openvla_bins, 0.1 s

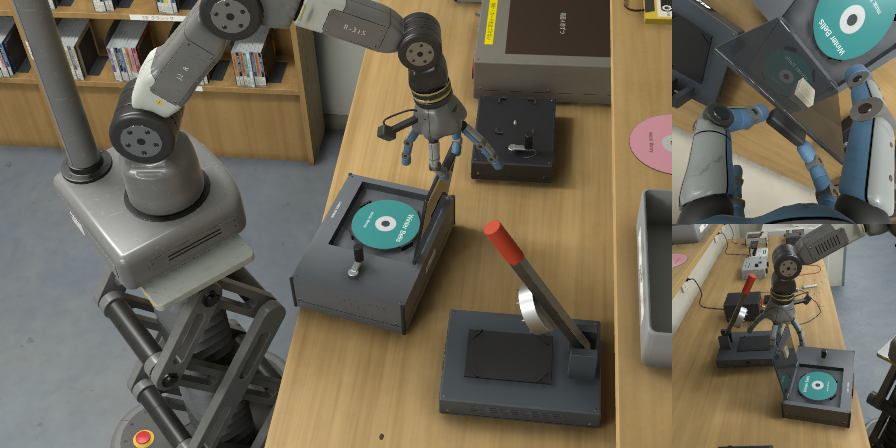R 181 -98 1649, 26 72 64, 37 -69 63, 44, tips 0 -29 122, 75 0 122, 0 29 122, -79 0 121. Camera 1364, -9 -70 -71

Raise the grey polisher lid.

127 125 125 128 128 128 189 128 117 129 131 128 126 128 138 128 124 128 126
